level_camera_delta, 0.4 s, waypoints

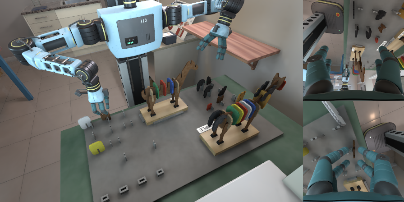R -273 529 524, 0 100 0, -3 0 100, 20, tips 19 -18 131, 19 18 131, -19 18 131, -19 -18 131. L 274 383 756, -36 91 -22, 53 0 -85, 112, tips 19 66 131, 19 -66 131, -19 -66 131, -19 66 131. Base. Camera 1419, -5 68 73, 100 7 0

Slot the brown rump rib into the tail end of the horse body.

R498526502499498501500t500500501i500500500m500500500r500500500 L500500500 B500500500
